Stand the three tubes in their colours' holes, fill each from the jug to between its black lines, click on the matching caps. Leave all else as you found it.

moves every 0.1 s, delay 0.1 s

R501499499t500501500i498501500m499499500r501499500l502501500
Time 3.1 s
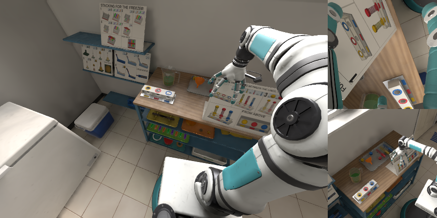C552 R582601361500600500402500518158t500410647i585472647m553573647r447573647l415472647e552529264

Rt500505500i494502501m496495501r504495501l506502501
Rt500527507i481506505m491487504r509487504l519506505
Rt500528507i481506505m490486504r510486504l519506505
Rt500526505i481506504m491487503r509487503l519506504
Ri481506502m493491501r507491501l519506502
Rt500508499i481506501m495493500r505493500l519506501
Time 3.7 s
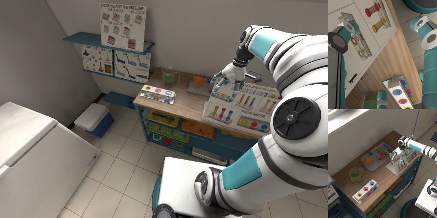C552 R582601361500600500402500518122t500438653i566478652m543559651r457559651l434478652e552529264

Rt500507498i481506499m496494499r504494499l519506499
Rt500508497i481506498m496494499r504494499l519506498
Rt500510497i484505498m496494499r504494499l516505498
Rt500512495i487504496m496495498r504495498l513504496
Ri491503496m496495498r504495498l509503496
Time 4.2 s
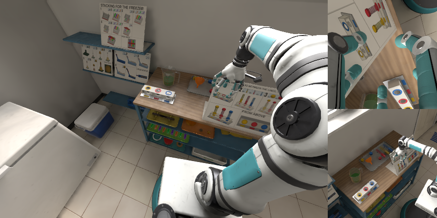C552 R582601361500600500402500518097t500452651i539487651m536549650r464549650l461487651e552529264

Ri494502497m496495498r504495498l506502497
Ri497501498m497496498r503496498l503501498
hold
hold
R501499498
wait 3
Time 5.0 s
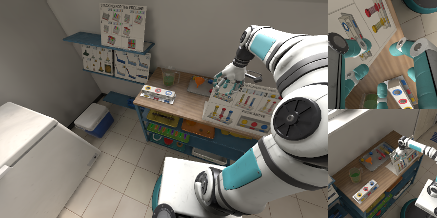C552 R582601360500600500402500518078t500461647i529490646m530541647r470541647l471490646e552529264

R500497498
R500492498e500493499
R501485499e500485500
R501480499e500480500
R501476499e500479500
R500473499e500479500
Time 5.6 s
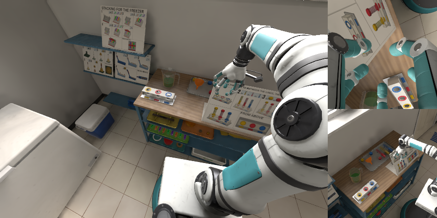C552 R582600360500600500402500518078t500461647i529490646m530541647r470541647l471490646e552528263

R500475499e500479500
R501479498e500479500
R501480498e500479500
R501479499e500479500
R500478499e500479500
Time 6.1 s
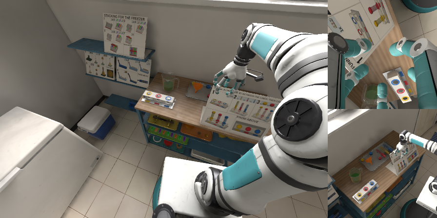C552 R582599360500600500402500518078t500461647i529490646m530541647r470541647l471490646e552529263

R500478499e500479500
R501478499e500479500
R501479499e500479500
R501479498e500479500
R501481498e500479500
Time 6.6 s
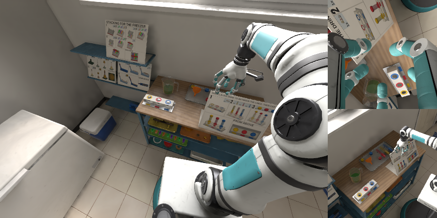C552 R582599360500600500402500518078t500461647i529490646m530541647r470541647l471490646e552529263

R501486499e500481500
Re500489500
hold
R500499499
hold
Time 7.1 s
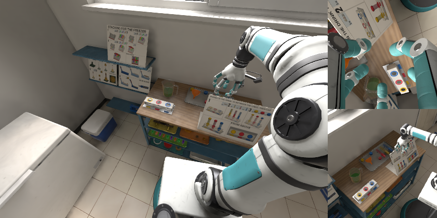C552 R582601360500600500402500518078t500461647i529490646m530541647r470541647l471490646e552529264

hold
hold
B501496500
B504486500
B507474500
B509463500
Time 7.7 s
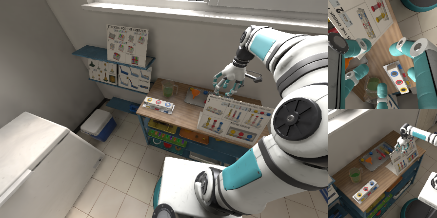C552 R583600360501600500402501518078t500461647i529490646m530541647r470541647l471490646e556529264

B512454500
B514447500
B515443500
B516440500
B516438500
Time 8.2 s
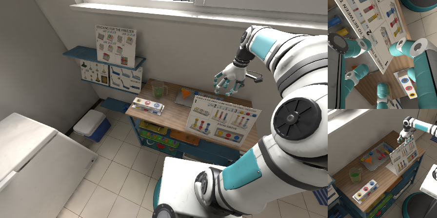C552 R583601360500600500402500518078t500461647i529490646m530541647r470541647l471490646e556529264

B516439500
R501499498 B515443500
B513449501
B511457501
B509466500
